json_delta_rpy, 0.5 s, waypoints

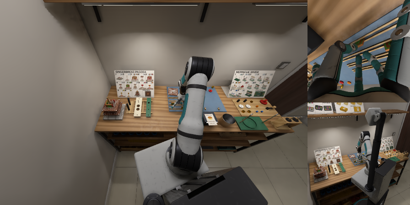R 490 -328 955, -15 -15 -98, 94 -33 -9, 21, tips 0 -18 146, 111 -36 131, 11 15 147, -11 15 147, -112 -37 129. Base. Camera 14 158 1761, 58 -22 -79, -35 -94 0

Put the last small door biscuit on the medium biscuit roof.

{"arm": {"position": {"x": -1.0, "y": -7.5, "z": -2.6}, "rotation": {"roll": -0.4, "pitch": 0.2, "yaw": -1.8}, "thumb": {"thumb_x": 0.0, "thumb_y": -0.1, "thumb_z": 0.0}, "index": {"index_x": 1.7, "index_y": -0.1, "index_z": -1.4}, "middle": {"middle_x": 0.0, "middle_y": 0.1, "middle_z": 0.0}, "ring": {"ring_x": 0.0, "ring_y": 0.1, "ring_z": 0.0}, "little": {"little_x": 0.3, "little_y": 0.3, "little_z": 0.3}}, "base": {"forward": 0.0, "left": -0.1, "turn_left": 0.0}}
